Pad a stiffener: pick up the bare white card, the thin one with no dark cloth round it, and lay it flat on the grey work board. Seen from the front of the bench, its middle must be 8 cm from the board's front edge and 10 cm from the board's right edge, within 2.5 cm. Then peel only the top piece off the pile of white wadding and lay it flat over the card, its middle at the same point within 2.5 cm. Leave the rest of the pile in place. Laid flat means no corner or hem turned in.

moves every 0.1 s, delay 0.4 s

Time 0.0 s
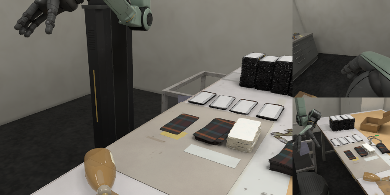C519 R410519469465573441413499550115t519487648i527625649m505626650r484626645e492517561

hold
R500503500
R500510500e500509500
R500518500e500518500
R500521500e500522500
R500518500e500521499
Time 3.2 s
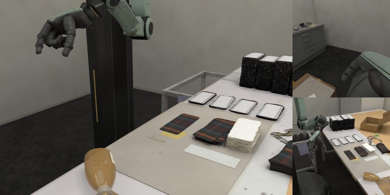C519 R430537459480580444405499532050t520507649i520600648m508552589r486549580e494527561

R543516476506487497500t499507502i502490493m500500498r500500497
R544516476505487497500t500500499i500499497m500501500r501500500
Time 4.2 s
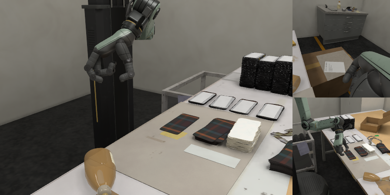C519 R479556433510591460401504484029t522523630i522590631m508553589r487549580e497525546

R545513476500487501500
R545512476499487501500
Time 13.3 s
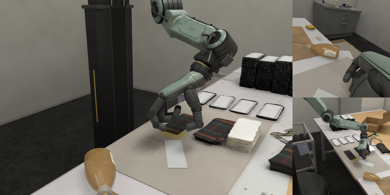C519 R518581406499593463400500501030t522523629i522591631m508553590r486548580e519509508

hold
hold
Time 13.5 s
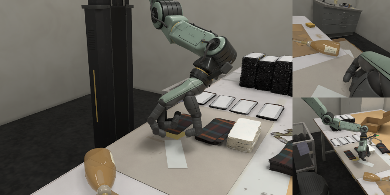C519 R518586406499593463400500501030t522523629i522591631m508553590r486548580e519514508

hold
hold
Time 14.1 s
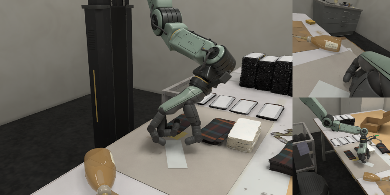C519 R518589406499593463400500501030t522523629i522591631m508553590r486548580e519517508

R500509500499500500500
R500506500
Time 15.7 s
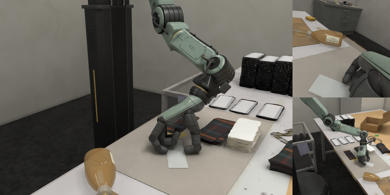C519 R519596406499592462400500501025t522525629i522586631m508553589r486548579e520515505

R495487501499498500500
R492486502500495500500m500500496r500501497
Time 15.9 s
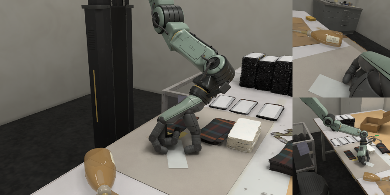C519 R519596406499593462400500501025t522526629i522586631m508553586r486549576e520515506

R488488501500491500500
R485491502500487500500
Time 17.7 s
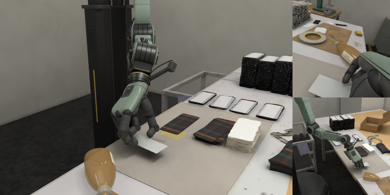C519 R495590409529593476437500422025t522525629i523586631m508553580r486550571e495533535

R499505500
R500502500
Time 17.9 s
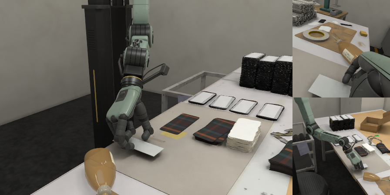C519 R493593410530593478442500419025t522525629i523586631m508553580r486550571e494533535

hold
hold
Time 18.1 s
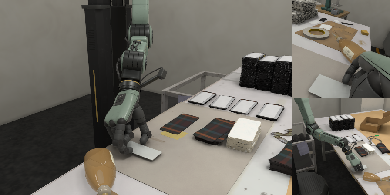C519 R492595410530593478442499418025t522525629i523586631m508553580r486550571e493533535

Rt500502499i500498499
Rt501500500i500499500
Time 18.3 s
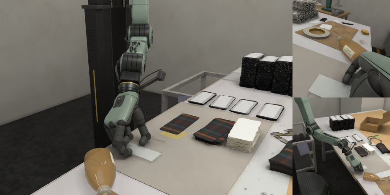C519 R492596410530593478442499418025t522525629i523586631m508553580r486550571e493533535

Rt500499500i500501500
hold
Rt499498500i500502500
Rt499497501i499504501m500500504r500499504
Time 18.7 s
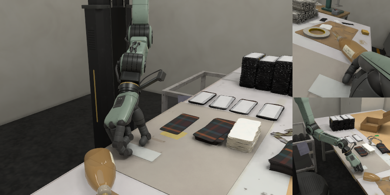C519 R492596410530593477442499418025t522526629i523587631m508553580r486550571e493533535

Rm500500507r500499506
Rm500500507r500499506
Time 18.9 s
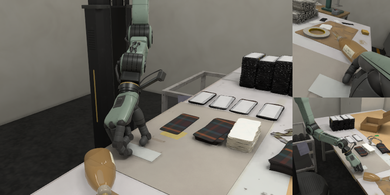C519 R492596410530593477442499418026t523525629i523587631m508553580r486550571e493533535

R500498500
R500493500
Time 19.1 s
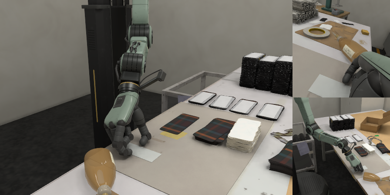C519 R492596410530593478442499418027t522524629i523588631m508553580r486549572e493533535

R502485500499498501500m500500501r500500501
R505476501499496502500i500500499m500500501
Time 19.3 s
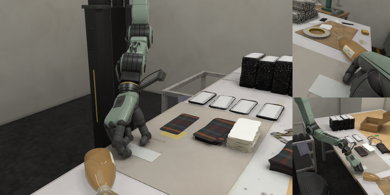C519 R492595410530593477442499418030t522522630i522590631m508553585r486548576e493533535

R508473502499493504500m500500501r500500501
R512476502499490506500m500500501
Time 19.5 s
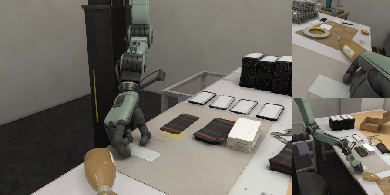C519 R492595410530593478442499418031t522522630i522591632m508553588r486548578e493533535

R512482502499490505500
R510488501500492504500
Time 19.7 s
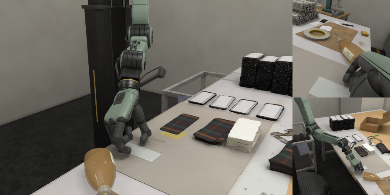C519 R493591410530593477444498417031t522522630i522591632m508553588r486548579e494534536

R506493501500495502500
hold
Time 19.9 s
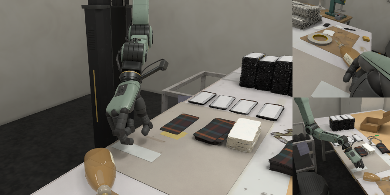C519 R495585410528594478449495414031t522522630i522591631m508553589r486548579e494534537

R500500500500499500500
R500500500
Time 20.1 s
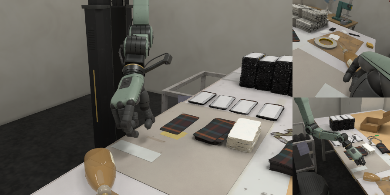C519 R497581411525595480456493411031t522522630i522591631m508553589r486548579e494534537

hold
Rt500500501i499501503
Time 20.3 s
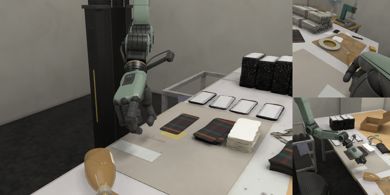C519 R498580411525595480459492409031t522522630i522591631m508553589r486548579e494534537

Rt500495508i498508511
Rt502483517i497521518
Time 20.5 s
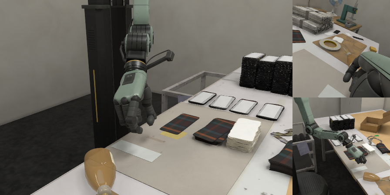C519 R498580411525595481459492409031t522522630i522591631m508553589r486548579e494534537

Rt499471516i499526514
Rt500473508i501520505
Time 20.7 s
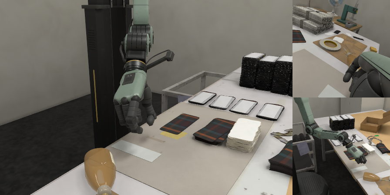C519 R498580411525595481459492409031t522522630i521591632m508553589r486548579e494534537

Rt497483501
Ri500505499
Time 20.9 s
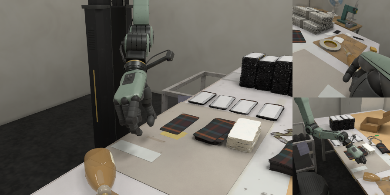C519 R498580411525595481459492409043t522515640i519602644m508553589r486548579e494534537

Ri500504499
hold
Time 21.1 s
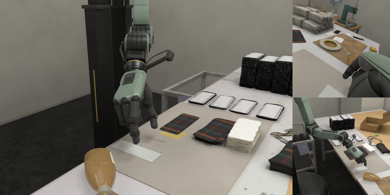C519 R498580411525595481459492409073t522494649i519620650m508553589r486548579e494534537

R501500500t500505501i500494502
R506498501498497502500t500509501i500492501
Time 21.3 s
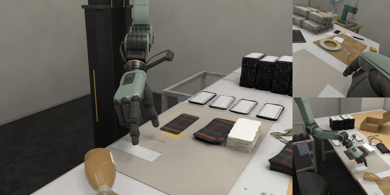C519 R498580411525595481459492409081t520488648i520623649m508553589r486548579e494534537

R512496503497494504500t500511501i500490501
R518494505496491505500t500510500i500490500
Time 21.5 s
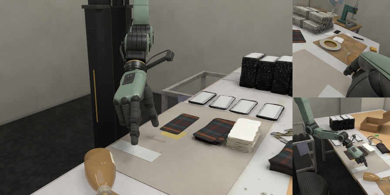C519 R498580411525595481459492409081t520488648i520623649m508553589r486548579e494534537

R523493506495489506500t500510500i500491500
R527492506494487507500t500510500i500491500
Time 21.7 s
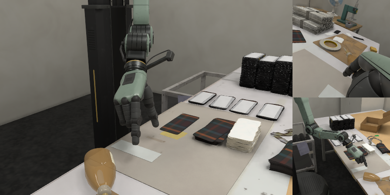C519 R500580411524595480461491408073t520493649i520618650m508553589r486548579e495534538

R529492506494485507500t500511500i500491500
R530491506495485507500t500511500i500491500
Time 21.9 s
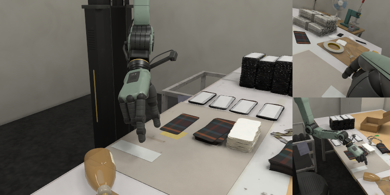C519 R503579412522595479468486406063t520500649i520611651m508553589r486548579e495535540

R530491507495485508500t500510500i500491500
R530492507495484508500t500509500i500490500
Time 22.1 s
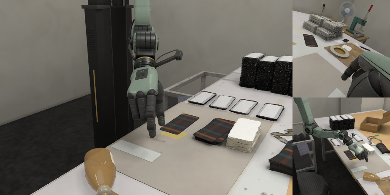C519 R509577413518595476478481404054t520506649i520605651m508553589r486548579e496535542

R530494507495484508500t500509500i500490500
R531494506495485508500t500509500i500489500
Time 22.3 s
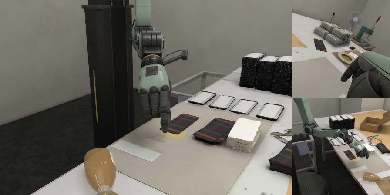C519 R516575414515595475490476403044t520513649i520599651m508553589r486548579e497536544

R531494507496485508500t500510500i500493500
R530495507497484508500t500504500i500493500
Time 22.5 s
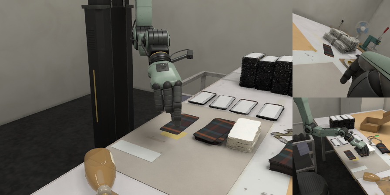C519 R522573416512595473504472404035t520519649i520593651m508553589r486548579e498536545

R530496506498484509500t500507498i501488497m500500499r500500499
R530497506499485509500t500500499i500497500m500500501r500500501
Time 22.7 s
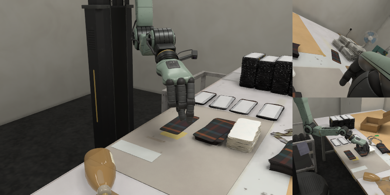C519 R529572417509595470517469407026t520524649i520587651m508553589r486548579e499536546

R530498506499485509500t500501500i500499500
R530500506500485510500t500509498i501492498m500500498r500500499
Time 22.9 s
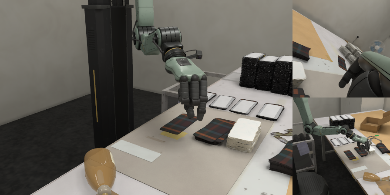C519 R536571419506595468530468410019t520529649i520583651m508553589r486548579e500536546

R530500506500486511500t500501501i500502500m499500500r500501500
R529501506501486511500m500500501
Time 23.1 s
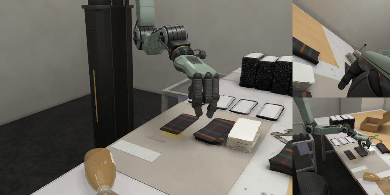C519 R542570420502595468543470415013t520532648i521576649m508553589r486548579e501536544

R529502506502486511500m500500501r500500501
R529503506502486511500
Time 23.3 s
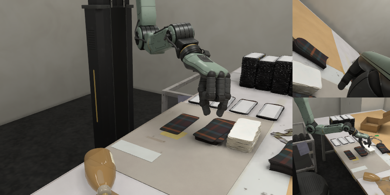C519 R549570421498595468555474421012t520533648i521576650m508553589r486548580e503535542

R529504506501486510500
R526506505501488509500
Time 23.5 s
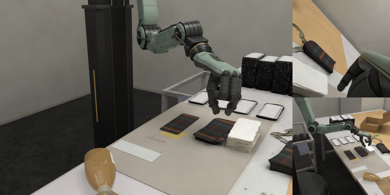C519 R555570422493594468565480427013t519533648i521578650m508552590r486549580e505534539

R521508504502490508500
R514511503501493505500
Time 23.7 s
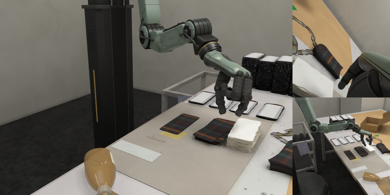C519 R562571424488594468574487434015t519532649i521580650m508553590r486549580e508533536

R507513502500496503500
R503509501
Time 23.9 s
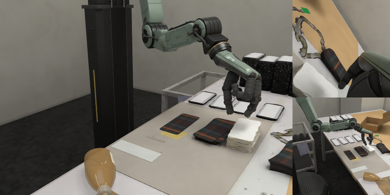C519 R567572425484593467581493442015t519532649i521580650m508553590r486548580e511532534

hold
hold
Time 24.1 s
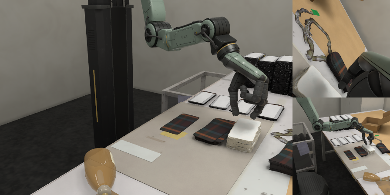C519 R571574425482593467584498446015t519532649i521580650m508553590r486548580e513531532

hold
R500506500
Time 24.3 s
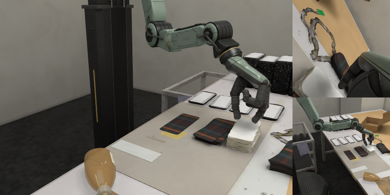C519 R571577426481592467585499448015t519532649i521580650m508553590r486548580e513531532

R501511500
R501513500
R501511499
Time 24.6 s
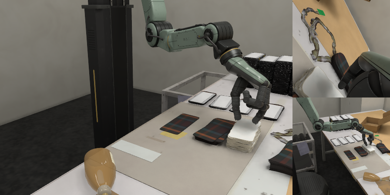C519 R571577426481592467585499448015t519532649i521580650m508553590r486548580e513531532

R500509499
R500506499
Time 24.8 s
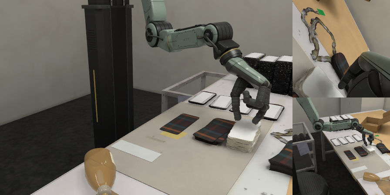C519 R571579426481592467585499448015t519532649i521580650m508553590r486548580e513531532

hold
hold
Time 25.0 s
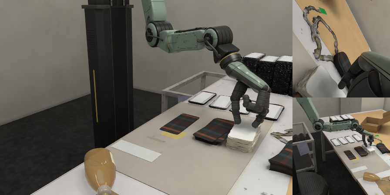C519 R572581425481592467585499448015t519532649i521580650m508553590r486548580e514531532

hold
Rt500504500i500498500
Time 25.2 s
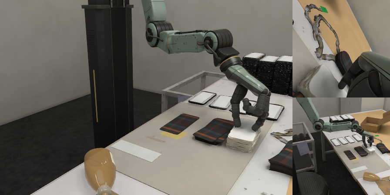C519 R572583425481592467585499448015t519532649i521580650m508553590r486548580e514531532

Rt500507500i500495500
hold
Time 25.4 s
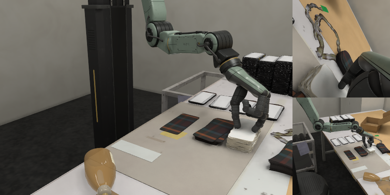C519 R572583425481592467585499448015t519532649i521580650m508553589r486548580e514530532

Rt500506500i500494500
Rt500506500i501494500
Rt500506500i501494500
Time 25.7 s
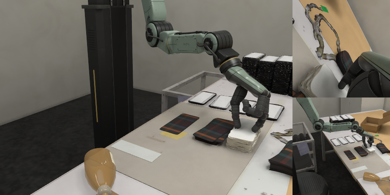C519 R572583425481592467585499448013t519533649i521579650m508553589r486548580e514531532

Rt500506500i501494500
Rt501507500i501494500
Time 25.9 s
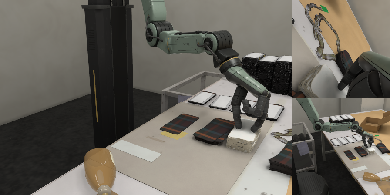C519 R572583425481592467585498448008t519537649i521576650m508552589r486548580e514531532

Rt501507499i501493499
Rt501507499i501492499
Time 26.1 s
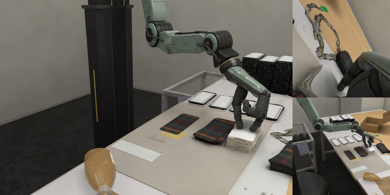C519 R572583425481592467585498448003t519541649i521573651m508552589r486548580e514531532

Rt500506499i501493499
Rt500507499i500496499
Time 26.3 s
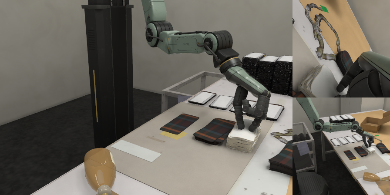C519 R572583425481592467585498448000t519544649i522570651m508552589r486548580e514531532

Ri501493498r500500499
Rt501509497i502491497m500500497r500500497
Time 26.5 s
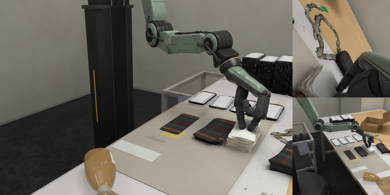C519 R572583425481592467585498448000t519547649i522567651m508552589r486548580e514531532

Ri502490497m500500496r500500496
R500499500m500500496
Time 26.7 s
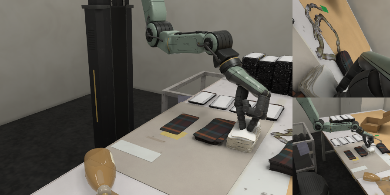C519 R572583425481592467585498448000t519547650i522566651m508552589r486548580e514531532

R500496500m500500496r500500497
R500490500m500500496r500500497
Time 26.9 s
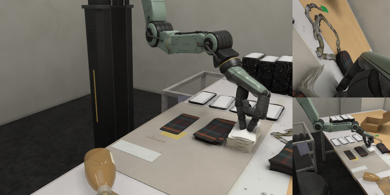C519 R572583425481592467585498448000t519548650i522567651m508552589r486548579e514531532

R500484500m500500496r500500497
R500480500r500501497
